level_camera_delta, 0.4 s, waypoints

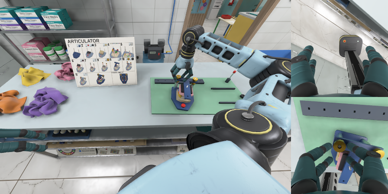R 196 381 466, 0 100 0, 100 0 6, 32, tips 19 -24 131, 19 24 131, -19 24 131, -19 -24 131. L -344 299 52, 0 100 0, 84 0 55, 112, tips 19 66 131, 19 -66 131, -19 -66 131, -19 66 131. Base. Head -33 50. Camera 513, 0 76 65, 100 0 0

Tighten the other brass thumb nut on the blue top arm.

R516500510500377500499t500500500i500500500m500500500r500500500 L500500500
